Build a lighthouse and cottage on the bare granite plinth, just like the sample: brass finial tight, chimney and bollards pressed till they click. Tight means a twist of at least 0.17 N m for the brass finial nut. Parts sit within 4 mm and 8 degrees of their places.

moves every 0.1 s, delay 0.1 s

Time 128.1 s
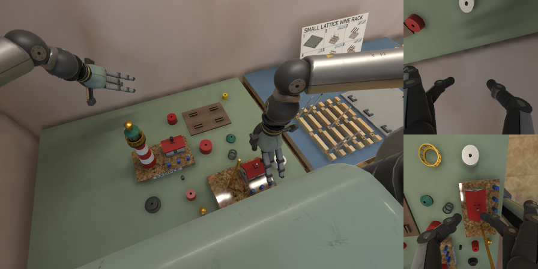C557 R549643325501600498535498406034t500474645i523598633m500525646r477600632e617549316 L411625389506582557400504504062t500540645i523402633m500461647r477404635e382551278 E479557

R499494509
R499498502501500500500
hold
R500499498
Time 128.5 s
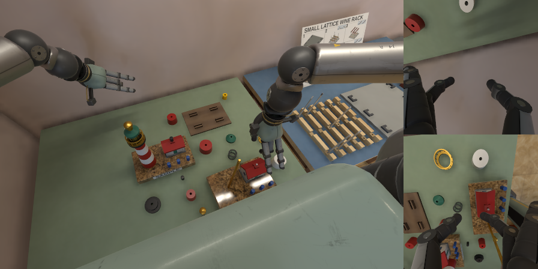C557 R549641329500600500535500406034t500474645i523603629m500525646r477603629e617549316 L411625389506582557400504504062t500540645i523402633m500461647r477404635e382551278 E479557

B499500500
B490500500
B475500499
B462500499
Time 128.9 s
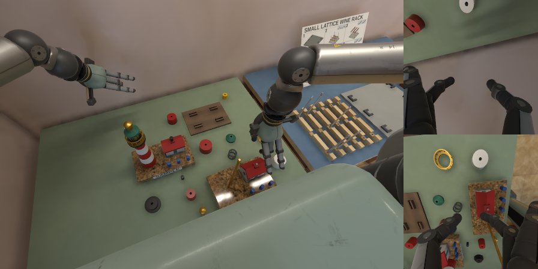C558 R549641328500600499535499406034t500474645i523602629m500525646r477603629e618549315 L411626388506582557400504504062t500540645i523402633m500461647r477404635e383551277 E479557

B457499499
B461499499
B475500499
hold
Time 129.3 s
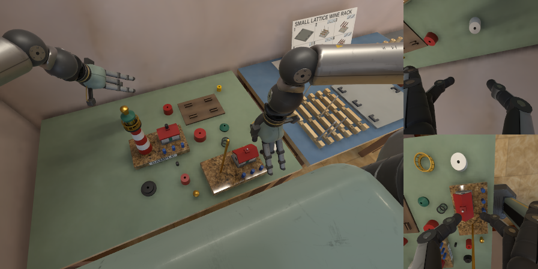C557 R549640330499600501535501406034t500474645i523602629m500525646r477603629e617549318 L411623390505581558400503504062t500540645i523402633m500461647r477404635e381551280 E479557

hold
hold
hold
hold
